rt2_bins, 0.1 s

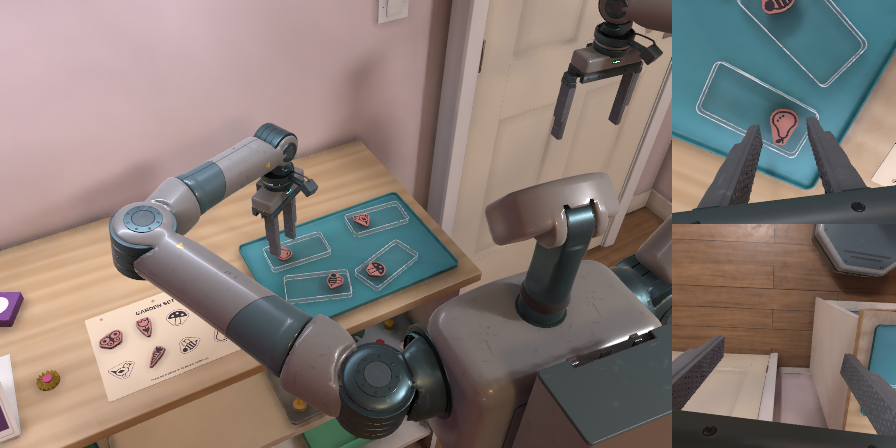R 455 -395 316, 0 0 -100, 0 100 0, 128. L 614 207 61, 0 0 -100, -64 77 0, 50. Base. Camera -389 473 1073, 68 -27 -68, -37 -93 0

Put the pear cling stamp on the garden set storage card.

0 128 128 128 128 128 128 0 128 128 122 128 128 128 156 128 128 128
